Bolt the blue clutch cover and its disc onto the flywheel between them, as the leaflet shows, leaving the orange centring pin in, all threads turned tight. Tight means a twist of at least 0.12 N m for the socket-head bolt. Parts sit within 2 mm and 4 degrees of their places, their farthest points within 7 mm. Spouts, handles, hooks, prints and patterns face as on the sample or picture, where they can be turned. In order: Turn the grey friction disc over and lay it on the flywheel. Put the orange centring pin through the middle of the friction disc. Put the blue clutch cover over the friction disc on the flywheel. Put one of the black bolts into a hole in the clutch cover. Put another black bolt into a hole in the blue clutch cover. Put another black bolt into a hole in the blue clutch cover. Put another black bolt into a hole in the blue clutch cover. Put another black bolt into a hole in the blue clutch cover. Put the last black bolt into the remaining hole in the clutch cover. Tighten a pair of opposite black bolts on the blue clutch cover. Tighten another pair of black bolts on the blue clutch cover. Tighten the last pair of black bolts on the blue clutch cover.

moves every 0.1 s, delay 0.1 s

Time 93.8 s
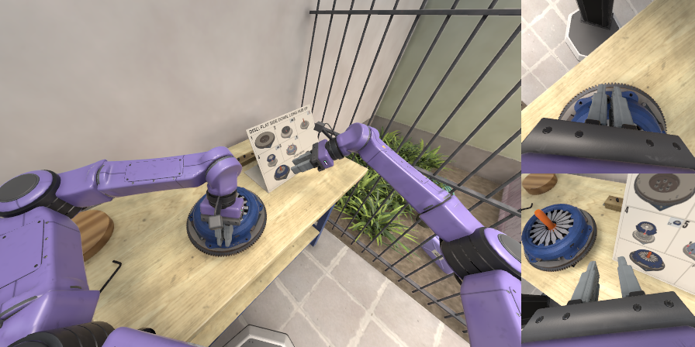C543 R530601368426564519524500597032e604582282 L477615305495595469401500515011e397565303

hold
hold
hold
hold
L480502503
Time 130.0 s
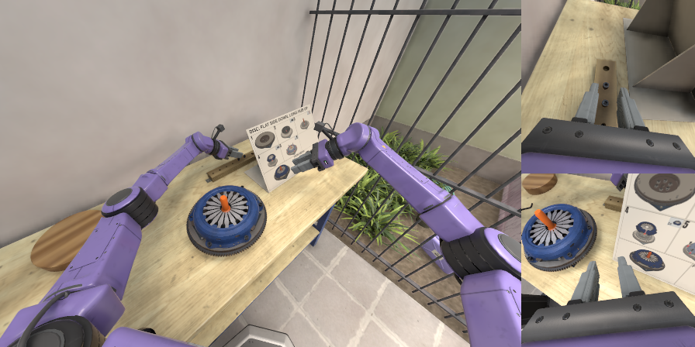C543 R530601368426564519524500597032e604582282 L475626423566558548559500420032e421589314

L500508499500500500492
L499515499
L499518500
L500515500
L500509500
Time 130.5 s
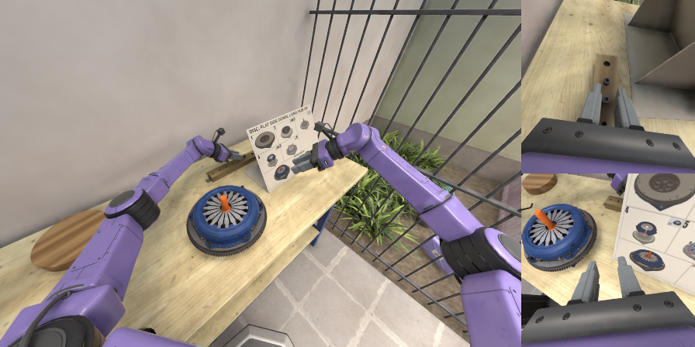C543 R530601368426564519524500597032e604582282 L475631423566558548559500419024e421591314

hold
hold
hold
L500500500501500500476
hold
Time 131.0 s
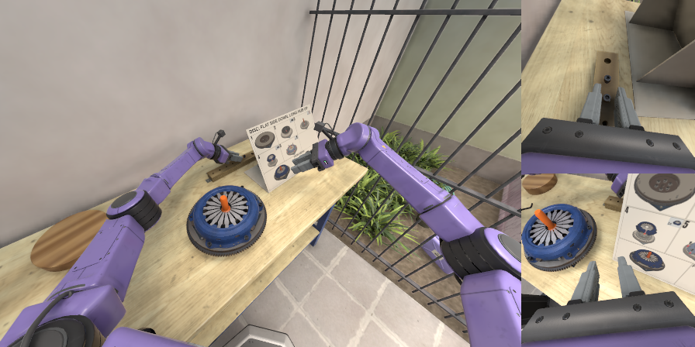C543 R530601368426564519524500597032e604582282 L475632423566558548559500420019e422592314

hold
hold
L500495500
L500486500
L499477497500503500500
L498473492500508500500
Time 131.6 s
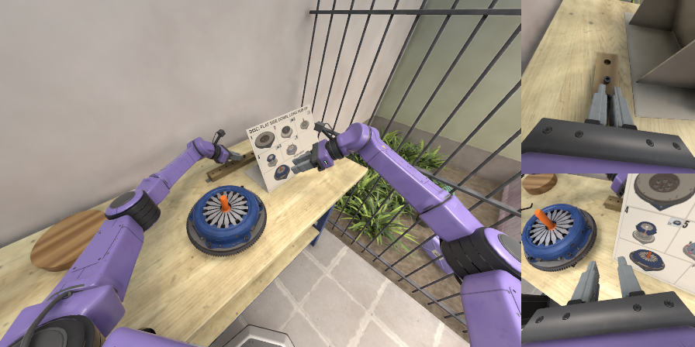C543 R530601368426564519524500597032e604582282 L475631423566557549559501420011e421592314

L495473482500515500500
L490474472499520500500
L486477462499523500500
L483480456499525499500
L482484453500526499500
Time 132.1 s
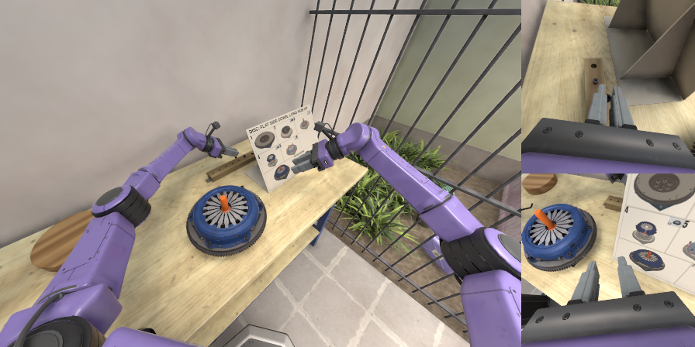C543 R530601368426564519524500597032e604582282 L472620415574558535542500409011e416587313

L481488451500526499500
L481491450500526500500
L480493449499526500500
L479495449499526500500
L478497450499526500500
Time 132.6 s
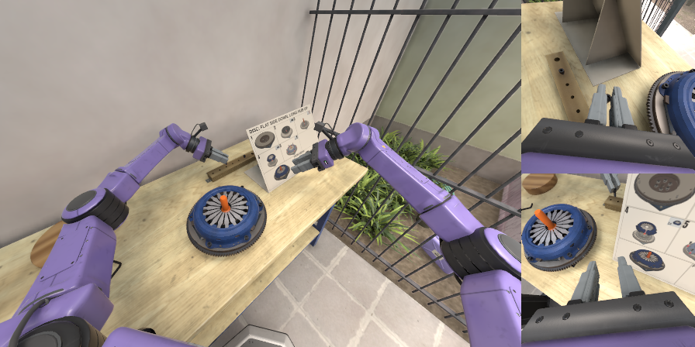C543 R530601368426564519524500597032e604582282 L464615395582558506507501400011e405585309

L478499450499526500500
L478500450499527500500
L477501450500526500500
L477502449500526500500
L477503451499525500500
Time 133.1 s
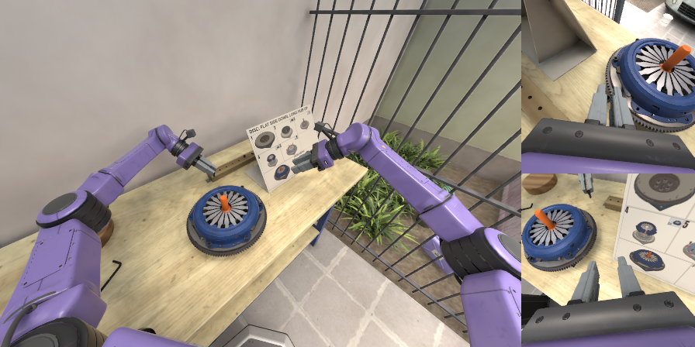C543 R530601368426564519524500597032e604582282 L455614374578558476470501404011e399582304

L478504454499525500500
L481505460499522500500
L484506467499519500500
L489504477499514500500
L494503487
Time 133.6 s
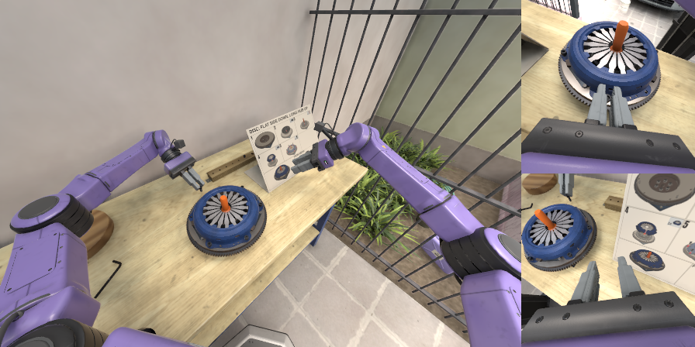C543 R530601368426564519524500597032e604582282 L446616356566558452441500419011e393580300

hold
hold
hold
L511501507
L521503514
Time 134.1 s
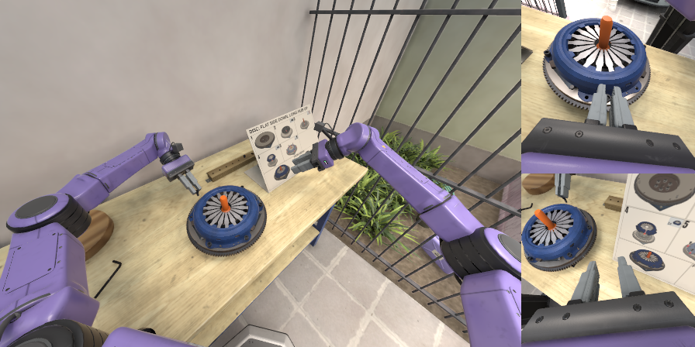C543 R530601368426564519524500597032e604582282 L444617353563557447436500424011e393579300

L524505515
L519506512
L510506507
L504506503
L501508501
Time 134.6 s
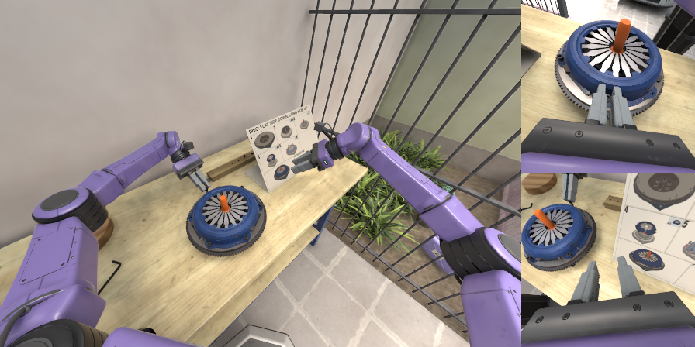C543 R530601368426564519524500597032e604582282 L452619358562557447435499424011e399580305

L500509500
hold
hold
hold
hold
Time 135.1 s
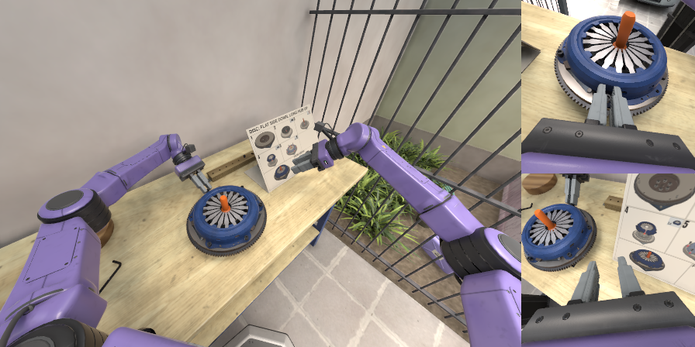C543 R530601368426564519524500597032e604582282 L452622358563557447436500424011e400581305

L500502500
L500503500501500500510
L500503500501500500508
hold
L500501500500500500500
L500499500
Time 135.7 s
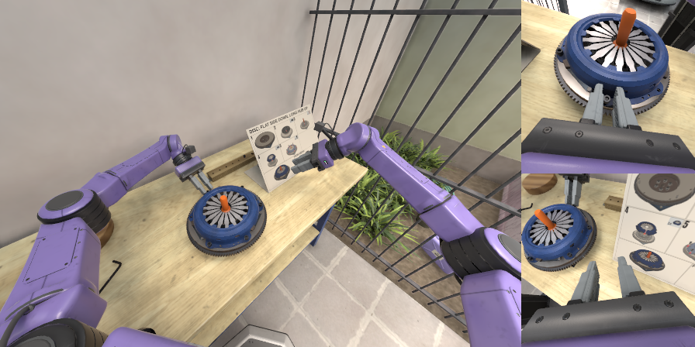C543 R530601368426564519524500597032e604582282 L452622358563558448436500424019e400581305

L501490500
L501481501500499500500
L504478506500494500500
L507481514500488500500
L513488525500482500500
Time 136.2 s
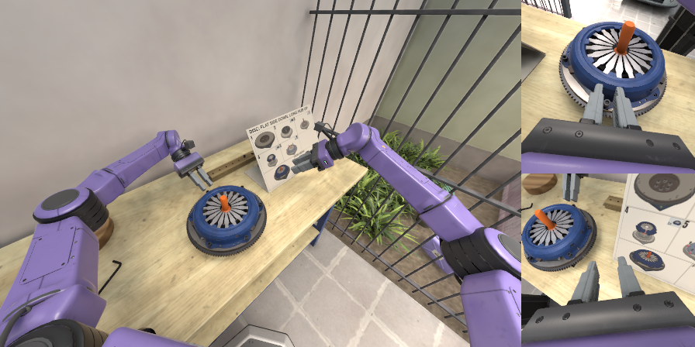C543 R530601368426564519524500597032e604582282 L453617359564558450438500421019e399580305

L517493535500478500513
L520498540500476500500
L521501543500475500500
L521504543500474499500
L520507544500474499500
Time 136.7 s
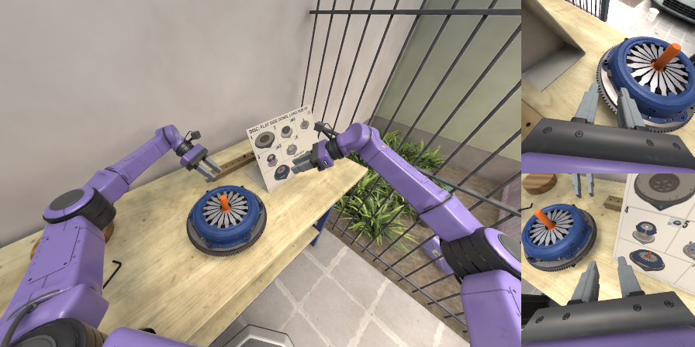C543 R530601368426564519524500597032e604582282 L460615374577558472466500406032e402581307

L519508544500474500500e510513504
L518508544501474500500
L519508544501474500500
L518509544501474500500
L518510543500474500500
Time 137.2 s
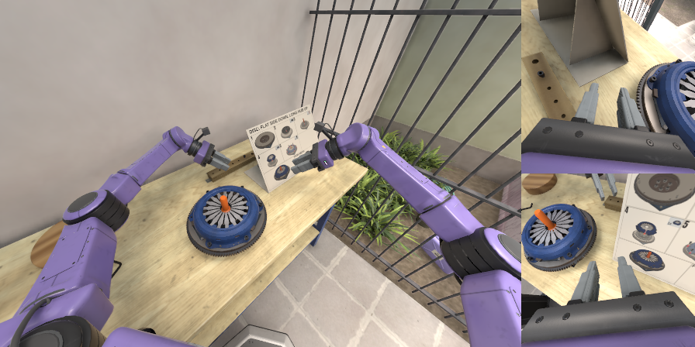C543 R530601368426564519524500597032e604582282 L468618392582558502502500400032e406586309

L517510543500474500500
L517510543501474500500
L516510543501474500500
L516510543501474500500
L516510543501474500500
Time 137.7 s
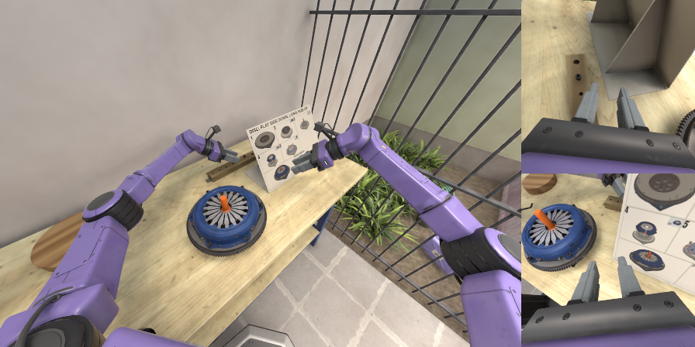C543 R530601368426564519524500597032e604582282 L475623410576558531538500408032e413589311

L515509541501475500500
L514508538501476500500
L511506532501479500500
L508504525501483500500
L505502515501489501500
